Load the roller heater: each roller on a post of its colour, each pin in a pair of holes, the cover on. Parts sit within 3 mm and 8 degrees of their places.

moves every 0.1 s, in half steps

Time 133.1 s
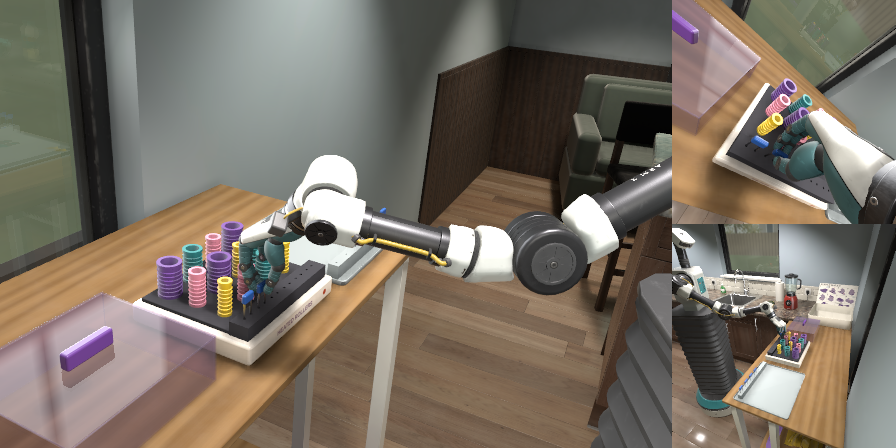C524 R475622471500600505414498550007t515535624i525557626m507558625r490542556l478541551e574586442

Rt500495500i500507500m500506500r500500503l500500503
Rt500497500i500504500m500504500r500499504l500499503
Rr500500505l501498506
Ri499500500r500500504l500499504
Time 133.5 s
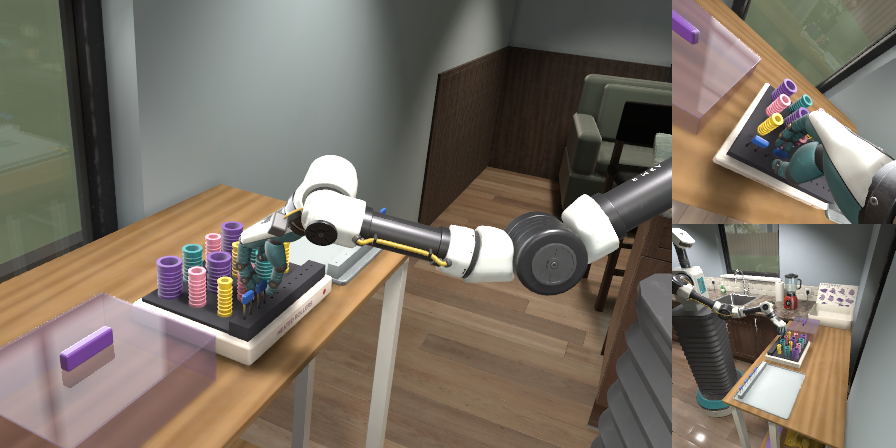C524 R475622471500600505414498550016t515531624i524562626m507563625r490542560l478540554e574586442

R501494498r500500503l500500503
R501480498l500500502
R503460499r500500502
R508432507
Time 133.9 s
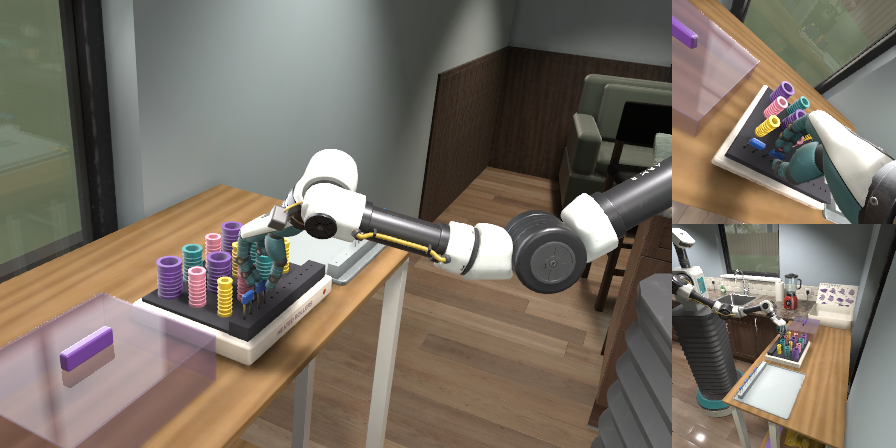C524 R475618471500600505414498550017t515531624i524563626m507563625r490542563l478540558e574586442

R514418520t500498500i500502500m500502500r500499502l500500501
R529438548
R545470576498498499500
R553500593r500499501
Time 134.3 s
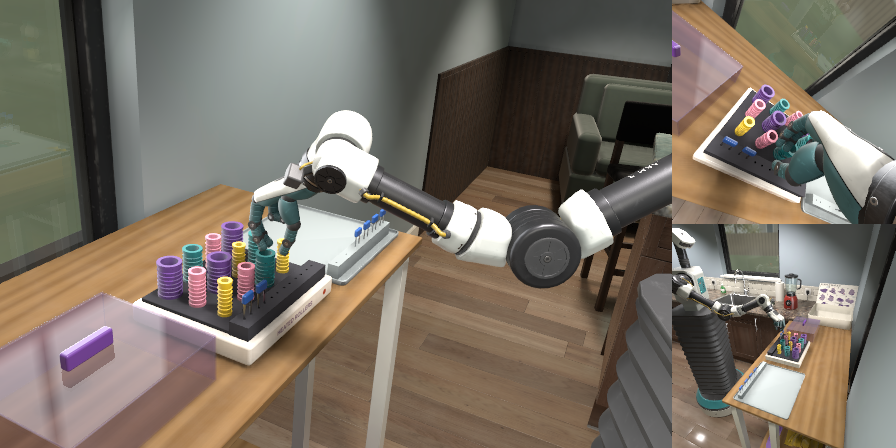C524 R481607481500600504413498550020t515529624i524564626m507565625r490541565l478540559e574587448

R554510596l501499501
R553516593498498499500
R553516591
R553514591499498502500
